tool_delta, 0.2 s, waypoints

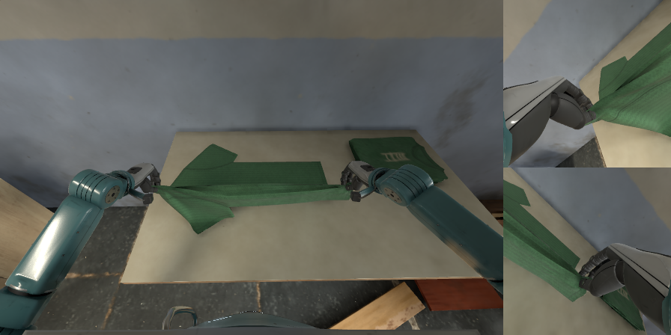R 307 519 379, 0 99 14, -1 -14 99, 0, tips 13 41 123, 24 55 125, 3 58 125. L -307 518 371, 0 99 14, 1 14 -99, 1, tips 16 -41 123, 20 -56 125, 5 -57 124. Base. Head 0 49. Camera 700, 0 75 66, 100 0 0

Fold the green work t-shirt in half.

R499508465491501500499t506530484i496480490m501487494 L500492465500500500499t504471485i499520491m500511495 B500500500
